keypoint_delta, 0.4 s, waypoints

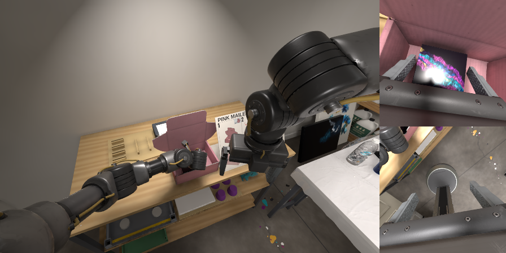R 146 372 222, 0 100 0, 99 0 -15, 110. L -13 708 514, -23 76 60, 93 0 36, 110. Base. Camera 754, 0 68 74, 100 0 0

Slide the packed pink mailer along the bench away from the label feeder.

R500500500 L488434492488502494512501504 B500500500
